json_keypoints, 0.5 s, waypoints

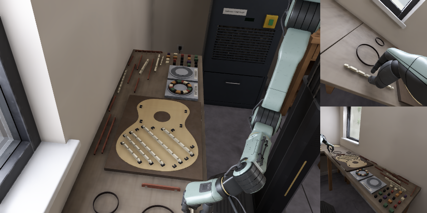R 375 534 42, 0 0 -100, 100 -7 0, 3, tips 19 40 148, 21 72 150, 8 52 89, -13 48 79. Base. Camera 450 1018 865, 10 -78 -61, -98 -17 5
{"arm": {"points": [374.2, 534.3, 162.4, 363.3, 535.1, 42.4, 385.9, 533.4, 42.4], "thumb": [19.4, 40.3, 148.4], "index": [21.3, 71.8, 150.2], "middle": [8.1, 52.3, 89.4], "ring": [-13.2, 48.4, 79.3]}, "base": [0.0, 0.0, 0.000]}

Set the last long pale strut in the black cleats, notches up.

{"arm": {"points": [377.0, 534.3, 141.3, 366.5, 534.0, 21.3, 387.2, 532.5, 21.3], "thumb": [19.3, 41.9, 147.9], "index": [21.3, 69.8, 149.7], "middle": [7.1, 52.3, 89.4], "ring": [-13.3, 48.4, 79.4]}, "base": [-0.1, 0.0, 0.000]}
